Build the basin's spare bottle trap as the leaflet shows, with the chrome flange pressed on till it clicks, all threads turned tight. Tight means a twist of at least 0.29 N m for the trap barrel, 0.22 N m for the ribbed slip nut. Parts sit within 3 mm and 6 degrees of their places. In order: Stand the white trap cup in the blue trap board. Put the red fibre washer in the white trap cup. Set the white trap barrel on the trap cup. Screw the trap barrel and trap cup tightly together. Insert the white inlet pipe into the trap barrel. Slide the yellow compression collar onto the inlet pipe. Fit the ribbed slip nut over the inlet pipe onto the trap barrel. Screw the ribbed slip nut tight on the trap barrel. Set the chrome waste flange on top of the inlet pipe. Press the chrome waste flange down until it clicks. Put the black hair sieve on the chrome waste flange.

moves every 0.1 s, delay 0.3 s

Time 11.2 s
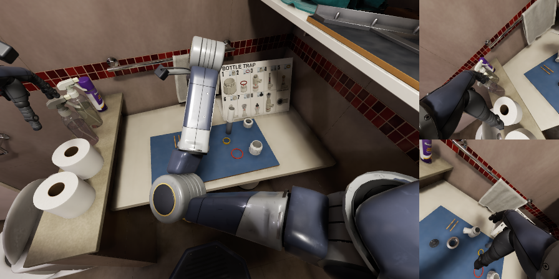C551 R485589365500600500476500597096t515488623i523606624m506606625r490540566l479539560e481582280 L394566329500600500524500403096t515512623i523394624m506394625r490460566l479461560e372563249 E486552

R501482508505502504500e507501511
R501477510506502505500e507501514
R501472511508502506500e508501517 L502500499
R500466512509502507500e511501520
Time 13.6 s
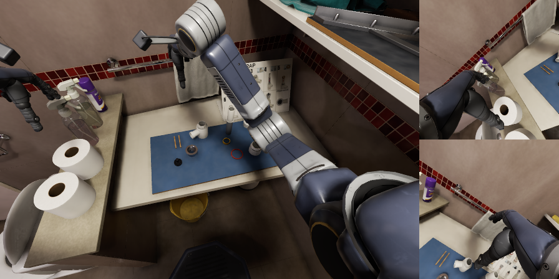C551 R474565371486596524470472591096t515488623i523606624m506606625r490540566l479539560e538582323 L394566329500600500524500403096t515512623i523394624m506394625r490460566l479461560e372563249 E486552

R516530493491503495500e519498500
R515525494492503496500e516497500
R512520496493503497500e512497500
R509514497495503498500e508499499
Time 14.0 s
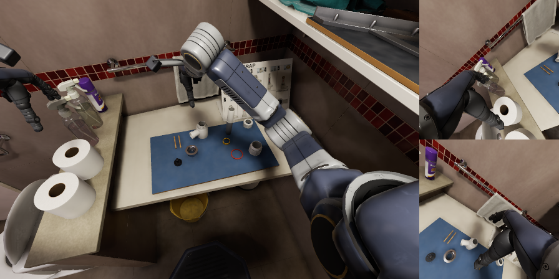C551 R480582367495599509472490596096t515488623i523606624m506606625r490540566l479539560e550581323 L394567329500600500524500403096t515512623i523394624m506394625r490460566l479461560e372563249 E486552

R506507497e504500499
R503502498499500499500e502499500
hold
hold
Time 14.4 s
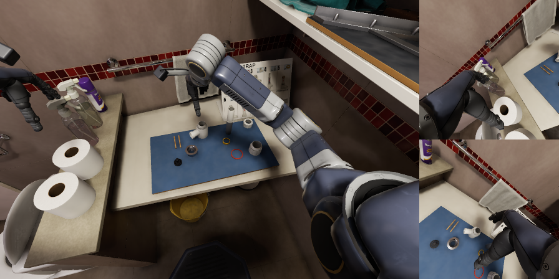C551 R485590366500600500476500597096t515488623i523606624m506606625r490540566l479539560e556580323 L394566329500600500524500403096t515512623i523394624m506394625r490460566l479461560e372563249 E486552

hold
R501499499
hold
R502498498
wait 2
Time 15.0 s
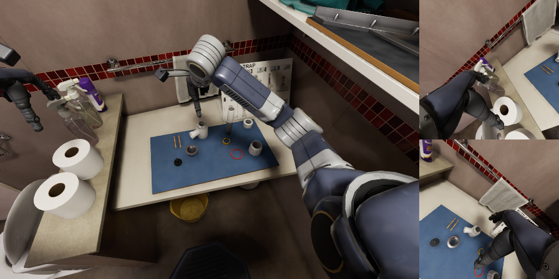C551 R485590366501600499476501597096t515488623i523606624m506606625r490540566l479539560e556580323 L394566329500600500524500403096t515512623i523394624m506394625r490460566l479461560e372563249 E486552

hold
R507505499500501500500t500506501i500490501m500493500 L507504499500500499500t500494501i500508501m500507500
R515512500500503500500t500512501i500485501m500488500 L514511499501499498500t500488501m500512500
R530524501500506501500t500512501i501486500m500488500 L527524500502499495500t500492501i501507501
R543535501501509501500i501496500m500490500 L539536500503498492500t500495500i501504500
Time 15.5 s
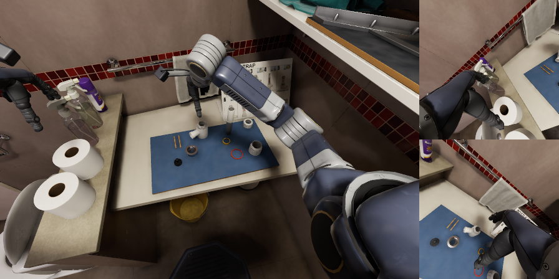C551 R485590365501600499476501597096t515488623i523606624m506606625r490540566l479539560e557580323 L394566329500600500524500403096t515512623i523394624m506394625r490460566l479461560e372563249 E486552

R548540501500513500500t500505500i500498500m500495500e531529473 L545540500504497490500t500496501i500504500r500500499l500500499
R549540502500515500500t500504500i500498500m500499500e528526471 L546541500505497489500t500488501i499506500m500504500r500500497l500500498
R549541502500516500500t500514500i499492500m500496499r500500498l500500498e524527468 L545542500506497487500t500499500i500501500m501500500r499500500l500499500
R548541502500517500500t500505500i500498500m500497500r500500499l500499500e519527466 L544543499506497485500t500503499i500499500r500500501l500500501e522546488
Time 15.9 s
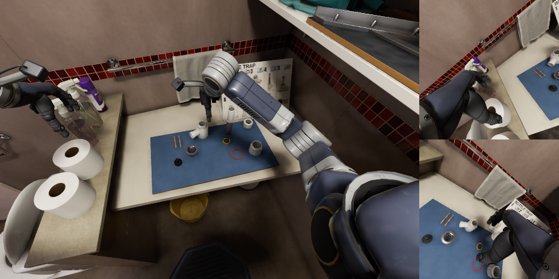C551 R497601366500600500485500599076t515500624i524590625m506593625r490540566l479539560e566589316 L405577329508600503526501403083t515502624i524404626m506405625r490460566l479461560e374573249 E486552

R547541502500517500500t500498500i500502500m500499500l500500501e515524465 L543543499506496485500m500498500l500500501e527547483
R548541502500517500500t500494500r500500501l500500501e512521465 L543543499506496485500e535549479
R548541502501516499500e509519466 L544544499506496484500e543549473
R548541502501515499500e506517468 L544544499506496484500e550547468
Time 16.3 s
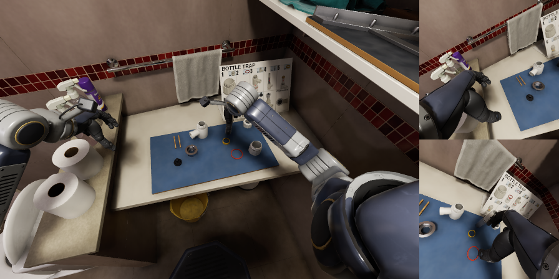C551 R519619367499600500510500600061t515510624i523585625m506588625r490540565l479539558e577601302 L425596330527595512531503405076t515498625i524407626m507406625r490460566l479461559e382593246 E486552

R546539502500513500500 L544544499506496484500e558542464
R542535501500510500500 L544544499506496484500e561533462
R529525500500507500500 L542540500506496486500e539516468
R516513500 L540537500506496488500e513503479
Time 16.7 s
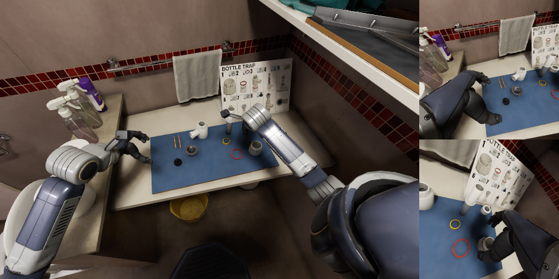C551 R540638369500600500534500594069t515505625i524589625m506589625r490540566l479539560e581610286 L446615331548585522538503407080t515501624i523406626m506406625r490460566l479461560e400614234 E486552

R507505500 L540540499505497488500e503499488
L543543499504497488500e501500497
L543541499504498489500e506502503
R499499499 L540537498504499491500e513505504
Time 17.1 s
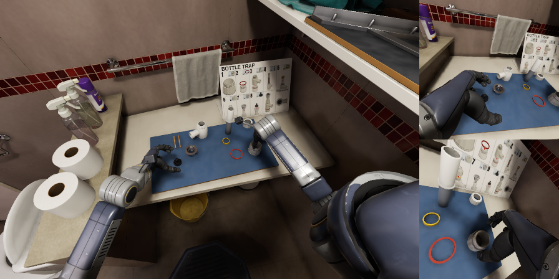C551 R553650370499600500544500590069t515505625i524589625m506589625r490540566l479539560e581613278 L464633332563570533544503410080t515501624i523406626m506406625r490460566l479461560e417623221 E486552

L528526498502499495500e514505504
L515513499501499498500e509503503
L505504499
hold
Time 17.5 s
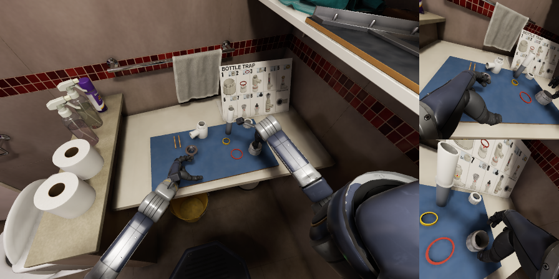C551 R554650369499600500544500590069t515505625i524589625m506589625r490540566l479539560e582614278 L484651332573556539547501412080t515501624i523406626m506406625r490460566l479461560e420624220 E486552

hold
hold
hold
hold
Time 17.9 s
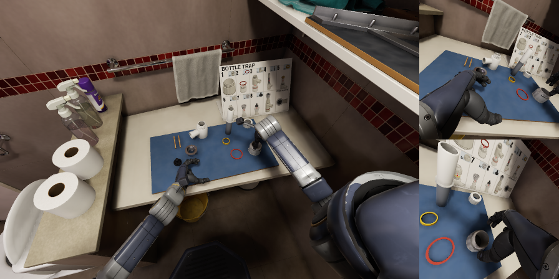C551 R554650369499600500544500590069t515505625i524589625m506589625r490540566l479539560e581614278 L488654332573555540548500412080t515501624i523406626m506406625r490460566l479461560e423625221 E486552

hold
R499499499 L497500498
hold
R499499499
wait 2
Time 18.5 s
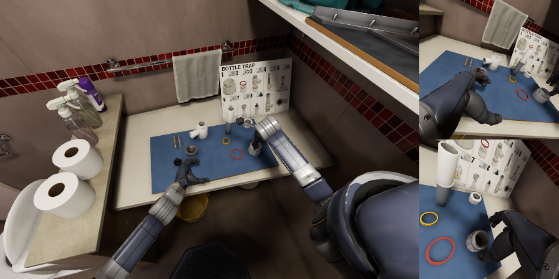C551 R554650369499600500544500590069t515505625i524589625m506589625r490540566l479539560e581614278 L487654332573555540548500412080t515501624i523406626m506406625r490460566l479461560e422624221 E486552

R500505498
R499511496500501499500
R499514496
R500515498
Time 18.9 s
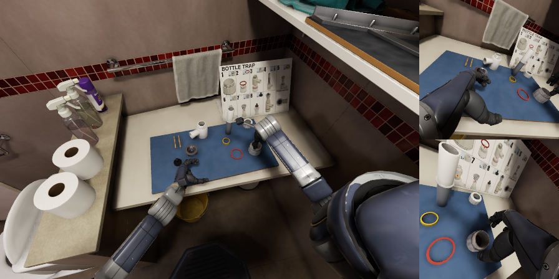C551 R554650370499600500544500590070t515505625i524589625m506589625r490540566l479539560e581614278 L487654332573555540548500412080t515501624i523406626m506406625r490460566l479461560e422624221 E486552

R500513499
R499508498
R500503499
R500500499
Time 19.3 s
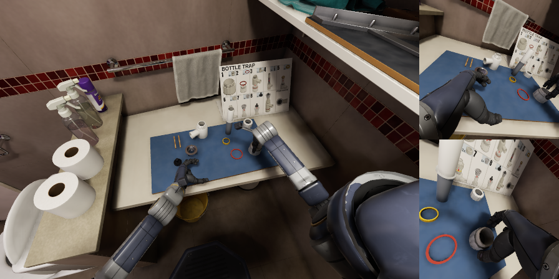C551 R554657369500600500545500589070t515505625i524589625m506589625r490540566l479539560e580615276 L487654332573555540548500412080t515501624i523406626m506406625r490460566l479461560e422624221 E486552

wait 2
Rt500504500i500496500m500496500
Rt500505500i500495500m500495500
Ri500495500m500495500
Rt500504500i500495500m500495500
Rt500504500i500495500m500495500
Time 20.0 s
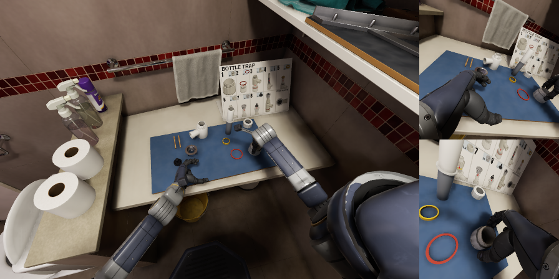C551 R554659369500600500545500589068t515505625i524588625m506589625r490540566l479539560e579616275 L487654332573555540548500412080t515501624i523406626m506406625r490460566l479461560e422624221 E486552

Rt500504500i500495500m500495500
Rt500504500i500495500m500495500
Rt500504500i500495500m500495500
Rt500504500i500495500m500495500
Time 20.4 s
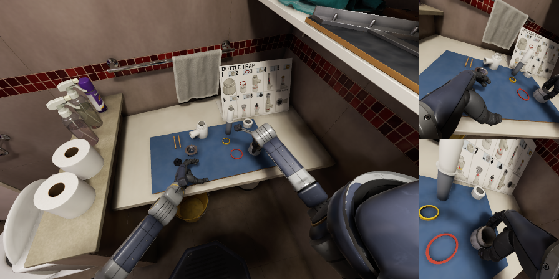C551 R554659369500600500545500589056t515511625i524581625m506582625r490540566l479539560e579616275 L487654332573555540548500412080t515501624i523406626m506406625r490460566l479461560e422624221 E486552

Rt500499500i500495500m500498500
Rt500501500i500499500m500499500
Rt500510499i500497500m500496499r500500499l500500499
Rt501519497i499494499m500492498r500500497l501500497
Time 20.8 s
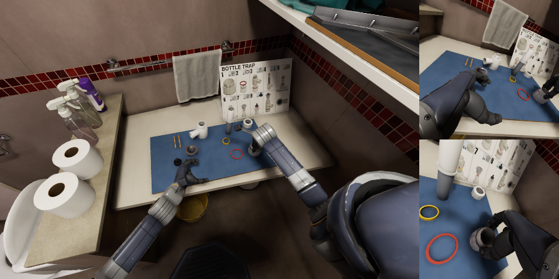C551 R554659369500600500545500589047t515514625i524576625m506577625r490540566l479539560e579616275 L487654332573555540548500412080t515501624i523406626m506406625r490460566l479461560e422624221 E486552

Rt502523496i499491498m500490497
R500498499i499490498m500489497r500500497
R500491499t502522496i499487498m500488497r500500497l501500498
R500482499l501500498
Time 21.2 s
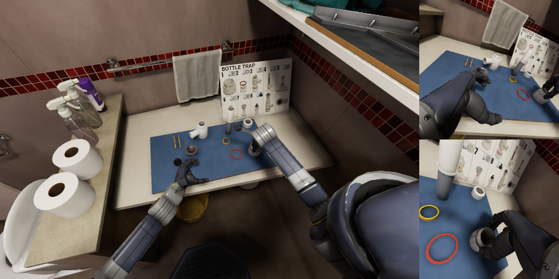C551 R554659369500600500545500589045t515515624i524575626m506577625r490540565l479539558e579616275 L487654332573555540548500412080t515501624i523406626m506406625r490460566l479461560e422624221 E486552

R500479499r500500497l500500498
R499480499t502523495r500500497l500500498e506494506
R499488499e505495505
Rr500501497l500501498
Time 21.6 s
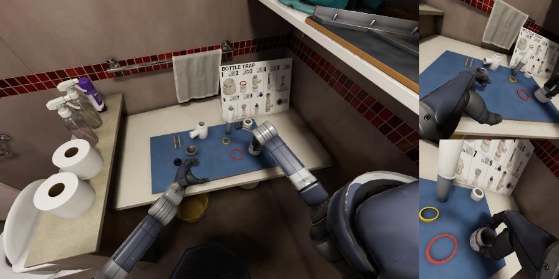C551 R554655368500600500545500589043t515516624i524574626m506575625r490540561l479539555e579615276 L487654332573555540548500412080t515501624i523406626m506406625r490460566l479461560e422624221 E486552

hold
hold
R493499495500498500500r500501499l500501499
R483498490500494500500
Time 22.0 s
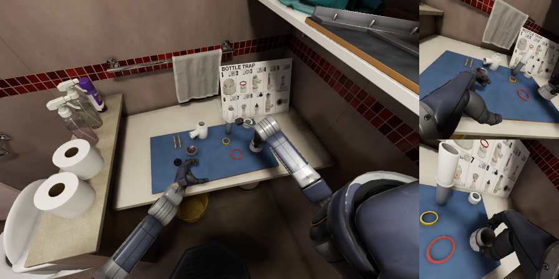C551 R554650369500600500545500589043t515516624i524574626m506575625r490540558l479540553e581614277 L487655332573555540548500412080t515501624i523406626m506406625r490460566l479461560e422624221 E486552

R468498481501485500500
R454497474501477500500r499501499l500501499e498506486
R448497471501471501500e502502489
R449498471500467501500e506499492
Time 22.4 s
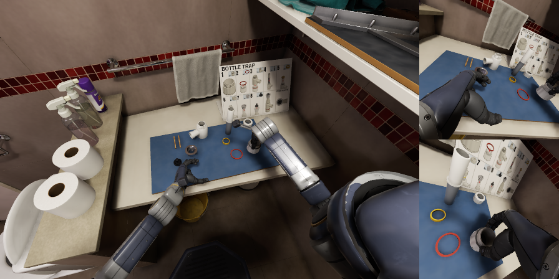C551 R548650366500600500538500593043t515516624i524574626m506575625r490541557l478541552e580615276 L487655332573555540548500412080t515501624i523406626m506406625r490460566l479461560e422624221 E486552

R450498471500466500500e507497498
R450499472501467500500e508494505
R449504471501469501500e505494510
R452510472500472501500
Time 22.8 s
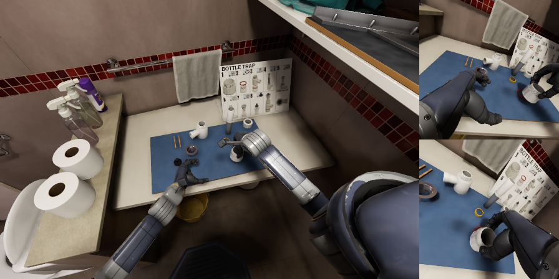C551 R526649354500600501493499600043t515516624i524574626m506575625r490542556l478542551e581616271 L487655332573555540548500412080t515501624i523406626m506406625r490460566l479461560e422624221 E486552

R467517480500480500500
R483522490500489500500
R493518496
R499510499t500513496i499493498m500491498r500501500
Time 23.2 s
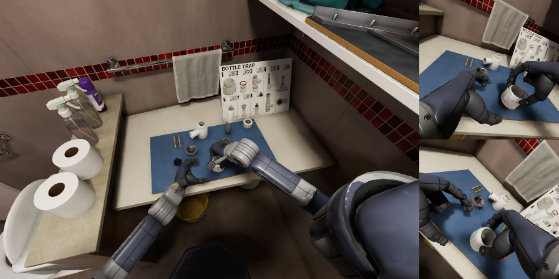C551 R504652342499600502450498586043t515516624i524574626m506575625r490542556l478542551e583614274 L487654332573555540548500412080t515501624i523406626m506406625r490460566l479461560e422624221 E486552

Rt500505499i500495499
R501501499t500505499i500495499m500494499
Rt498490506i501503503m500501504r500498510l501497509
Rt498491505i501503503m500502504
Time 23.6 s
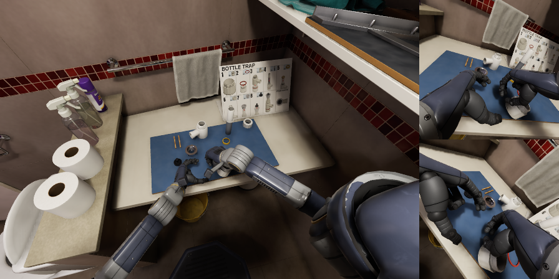C551 R502659341499600501445498583006t517540619i522560623m506562622r490542556l478542551e582615274 L487654332573555540548500412080t515501624i523406626m506406625r490460566l479461560e422624221 E486552

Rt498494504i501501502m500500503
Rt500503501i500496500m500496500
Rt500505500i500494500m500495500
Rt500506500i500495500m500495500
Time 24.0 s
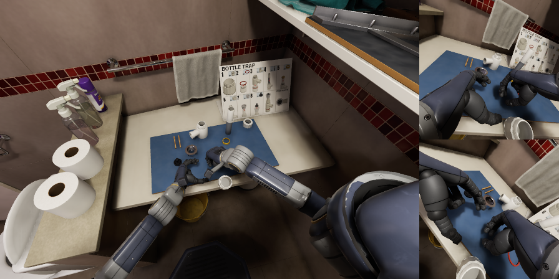C551 R502659340499600501445498583013t515533624i523561625m506561625r490541565l479539559e582615274 L487654332573555540548500412080t515501624i523406626m506406625r490460566l479461560e422624221 E486552

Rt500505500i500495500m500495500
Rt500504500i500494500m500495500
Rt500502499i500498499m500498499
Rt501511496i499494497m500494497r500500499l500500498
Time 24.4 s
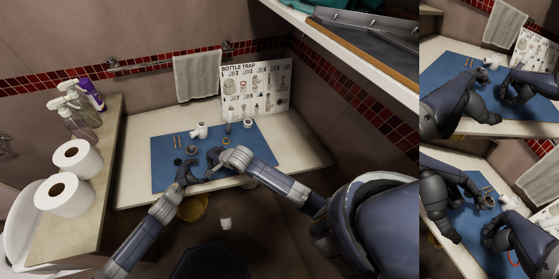C551 R502659340499600501445498583002t515539624i524555626m506555626r490541566l479539560e582615274 L487654332573555540548500412080t515501624i523406626m506406625r490460566l479461560e422624221 E486552

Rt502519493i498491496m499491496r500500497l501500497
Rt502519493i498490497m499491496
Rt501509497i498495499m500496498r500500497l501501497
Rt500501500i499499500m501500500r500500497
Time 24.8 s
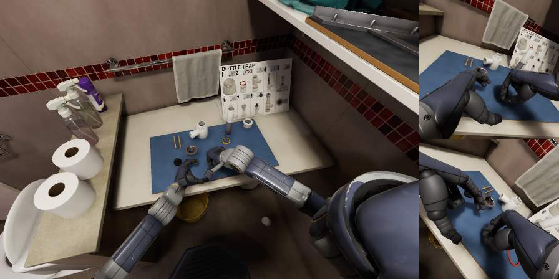C551 R502659341499600501445498583000t515543623i524551625m506551624r490541565l479539559e582615274 L487654332573555540548500412080t515501624i523406626m506406625r490460566l479461560e422624221 E486552

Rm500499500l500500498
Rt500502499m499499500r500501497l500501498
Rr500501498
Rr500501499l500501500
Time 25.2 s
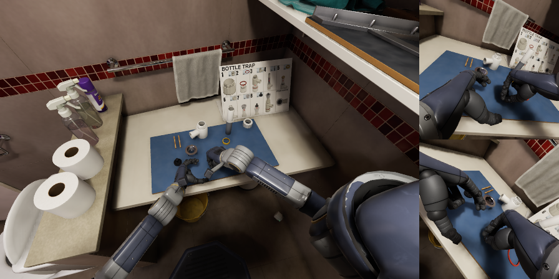C551 R502659341499600501445498583000t515543624i524551626m506551625r490541561l479540555e582615274 L487654332573555540548500412080t515501624i523406626m506406625r490460566l479461560e422624221 E486552

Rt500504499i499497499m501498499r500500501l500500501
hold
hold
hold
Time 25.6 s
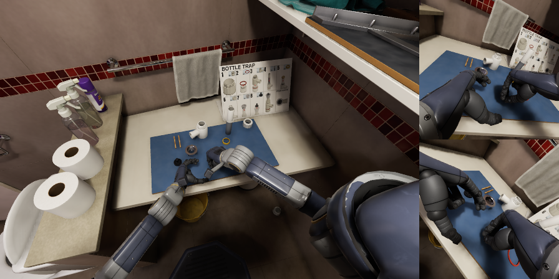C551 R502659341499600501445498583000t515543624i524551626m505551625r490542559l479541554e582615274 L487654332573555540548500412080t515501624i523406626m506406625r490460566l479461560e422624221 E486552

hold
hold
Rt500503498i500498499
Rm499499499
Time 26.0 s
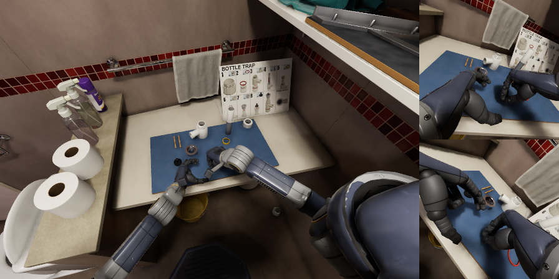C551 R502659341499600501445498583000t515543624i524551626m507551625r490541560l478541555e582615274 L487654332573555540548500412080t515501624i523406626m506406625r490460566l479461560e422624221 E486552

R503499498500501499500t500502499i500500499m499500500 L499497497
R514497494499506497500t500488503i501513503m500514503r500500502l500500501 L498491491500502500500e484495501
R527495489498512494500t500466503i503532503m501534503r500499504l500500502 L496483484500504500500e470490501
R541492484498517490500t500457501i500537501m500537501r500499505 L494474476500506500500e462484499
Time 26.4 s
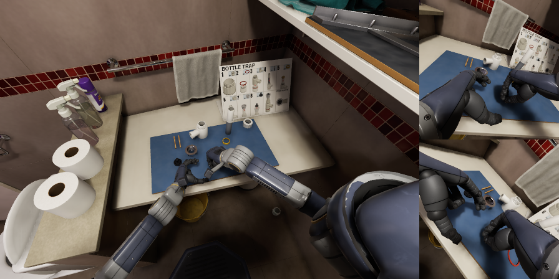C551 R502659340499600501445498583000t515542624i524551625m506551625r490541560l478541555e582615274 L487654332573555540548500412080t515501624i523406626m506406625r490460566l479461560e422624221 E486552

R550490481498521488500t500467498m500531497r500499503l500500502 L493468471500507500500e459480497
R554490481499523487500i497517497r500500502 L493467469500507500500e460477496
R555491481500523486500i499509498l500500502 L494467469500508499500
R555491481500522485500e514491489 L493467470500508499500
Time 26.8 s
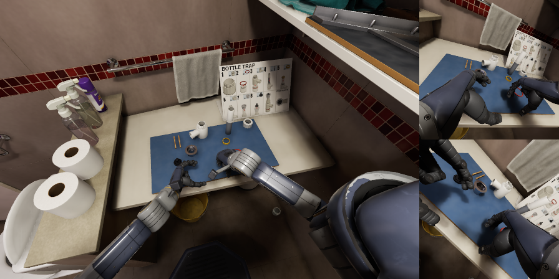C551 R517656335510599498464506593062t515508627i526584628m506585628r490540565l478540556e584615268 L485645324576555535542500409080t515501624i523406626m506406625r490460566l479461560e411620220 E486552

R555491480501522485500e522483498 L493467470500508500500
R555491480503522485500l501499501e528476506 L493467470500507500500
R552491482503521485500e522480503 L494469472500507500500
R542492485503516488500e515484501 L495475477500506500500
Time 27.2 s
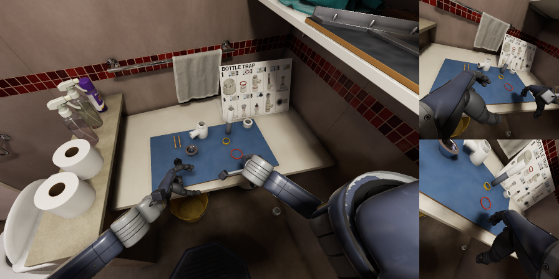C551 R542652327528596492499509600084t515497624i524596626m506596625r490540566l478540559e590612260 L482631310580555526531500405080t515501624i523406626m506406625r490460566l479461560e394609219 E486552

R529495489502511491500e513485505 L497483484500504499500
R514497495501506495500e507491507 L499492492500502499500
R504499499 L500498498
hold
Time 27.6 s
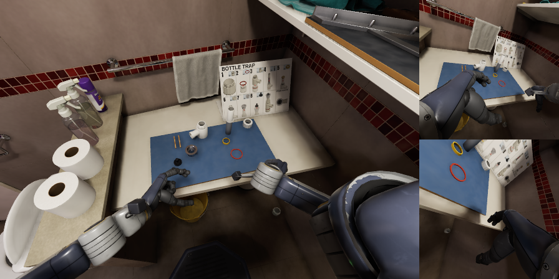C551 R562648319542590487528501596084t515497624i524596625m506596625r490540566l479540559e600603260 L479618299581555519522500403080t515501624i523406626m506406625r490460566l479461560e382595217 E486552

hold
hold
hold
hold
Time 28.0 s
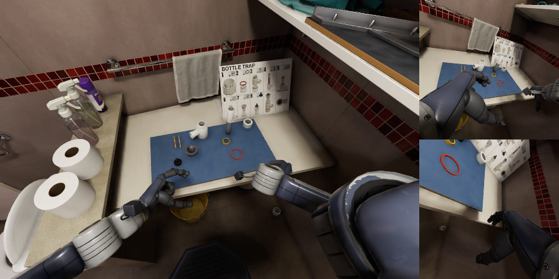C551 R565648319544588485531500595084t515497624i524596625m506596625r490540566l479539559e602601262 L479617298582554518521500402080t515501624i523406626m506406625r490460566l479461560e380592216 E486552

B500499500
B499498500
B498497500
B498496500
B498496500
B498495500
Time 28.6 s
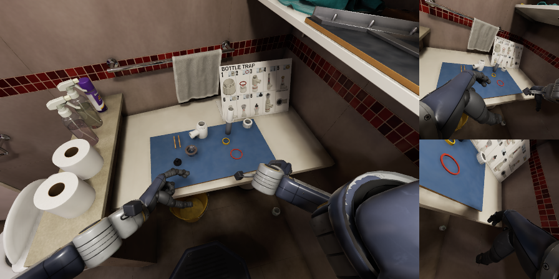C551 R565648319545588485531500595084t515497624i524596625m506596625r490540566l479539559e602601262 L479617298582554518521500402080t515501624i523406626m506406625r490460566l479461560e380592216 E486552

B497494500
B497494500
B496493500
B496492500
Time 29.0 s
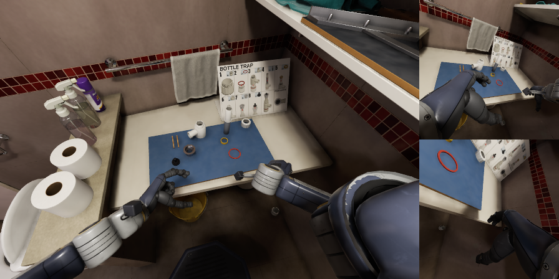C551 R565648319545588485531500595084t515497624i524596625m506596625r490540566l479539559e602601262 L479617298582554518521500402080t515501624i523406626m506406625r490460566l479461560e380592216 E486552

B496492500
B496492500
B496491500
B495491500
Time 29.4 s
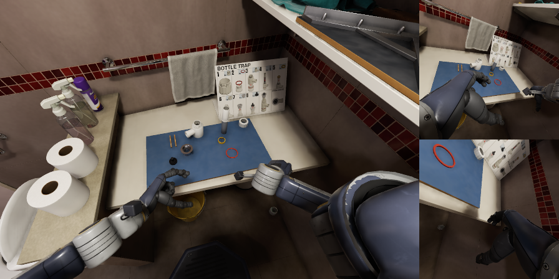C551 R565648319545588485531500595084t515497624i524596625m506596625r490540566l479539559e601601262 L479617298582554518521500402080t515501624i523406626m506406625r490460566l479461560e380592216 E486552

B495491500
B495491500
B496491500
B496491500
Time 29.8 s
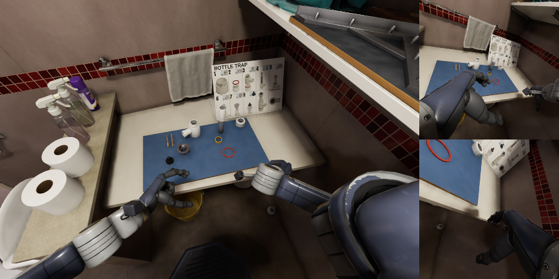C551 R565648319545588485531500595084t515497624i524596625m506596625r490540566l479539559e601601262 L479617298582554518521500402080t515501624i523406626m506406625r490460566l479461560e380592216 E486552

B495491500
B495491500
B496491500
B496491500
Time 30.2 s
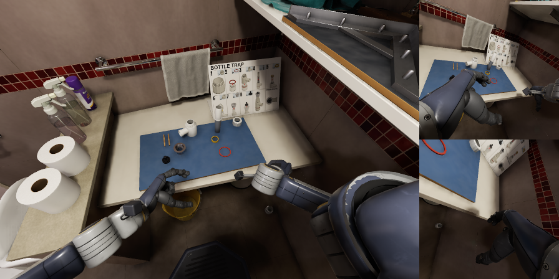C551 R565648319545588485531500595084t515497624i524596625m506596625r490540566l479539559e601601262 L479617298582554518521500402080t515501624i523406626m506406625r490460566l479461560e380592216 E486552

B496492500
B496493500
B497493500
B497494500
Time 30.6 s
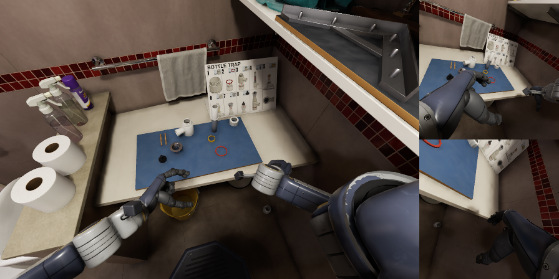C551 R565648319545588485531500595084t515497624i524596625m506596625r490540566l479539559e601601262 L479617298582554518521500402080t515501624i523406626m506406625r490460566l479461560e380592216 E486552

B497495500
B497495500
B498495500
B499497500
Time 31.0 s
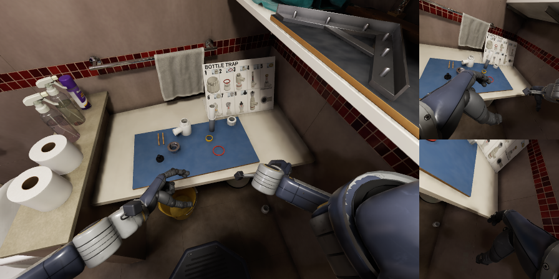C551 R565648319544588485531500595084t515497624i524596625m506596625r490540566l479539559e601601262 L479617298582554518521500402080t515501624i523406626m506406625r490460566l479461560e380592216 E486552

B499498500
hold
B499499500
hold
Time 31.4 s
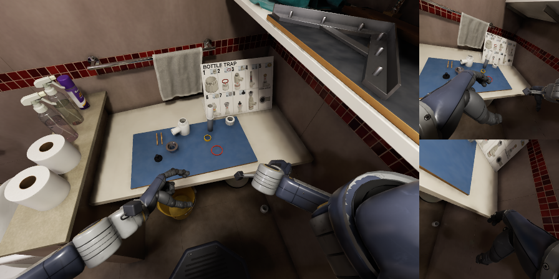C551 R564648319544588485531500595084t515497624i524596625m506596625r490540566l479539559e601601262 L479617298582554518521500402080t515501624i523406626m506406625r490460566l479461560e380592216 E486552

hold
hold
hold
hold
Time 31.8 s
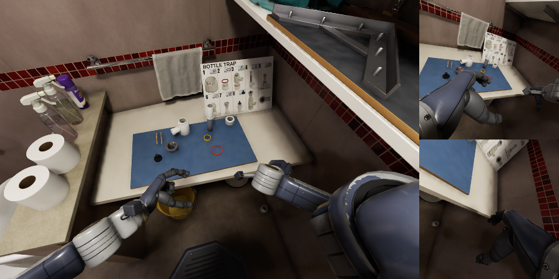C551 R565648319544588485531500595084t515497624i524596625m506596625r490540566l479539559e602601262 L479617298582554518521500402080t515501624i523406626m506406625r490460566l479461560e380592216 E486552

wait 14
L500500499
R500501499 L500502499
R500505499e500505500 L500505499e500505500
R500508499e500510500 L500508499e499509501
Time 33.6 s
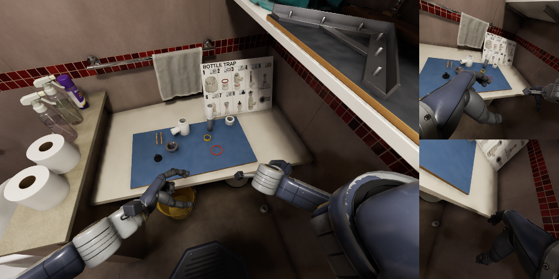C551 R565648319545588485531500595084t515497624i524596625m506596625r490540566l479539559e602601262 L479617298582554518521500402080t515501624i523406626m506406625r490460566l479461560e380592216 E486552

R500511499e500513500 L500510499e499512501
R500513499e500514500 L500513499e500514500
R500516499e500517500 L500517499e500517500
R500519499e500519500 L500520499e500520500
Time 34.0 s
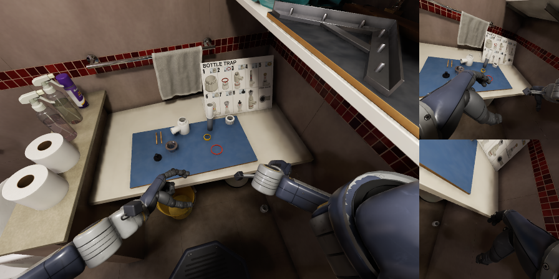C551 R565649319545588485531500595084t515497624i524596625m506596625r490540566l479539559e602601262 L479618298582554518521500402080t515501624i523406626m506406625r490460566l479461560e380592216 E486552

R500522499e500520500 L500522499e501521499
R500525499e500520500 L500524499e502522498
R500524499e500520500 L500523498e501521499
R500519499e500520500 L501519498e500520500
